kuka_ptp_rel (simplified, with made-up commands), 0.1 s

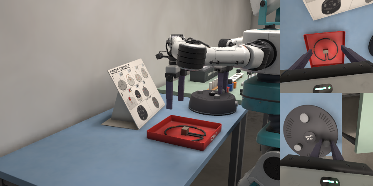R joints 90 55 -91 130 -91 89 -98, 341 -199 92, 0 0 -100, -12 -99 0, 38. L joints 101 72 -94 127 97 -93 65, 351 298 138, 0 0 -100, 18 -98 0, 128. Torso joints 333. Base. Camera -293 1393 502, 59 -77 -25, -79 -61 0

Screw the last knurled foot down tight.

R: PTP_REL {A1 -0.03, A2 0.02, A3 0.03, A4 0.00, A5 0.00, A6 0.01, A7 0.86}
R: GRIP(2.8)
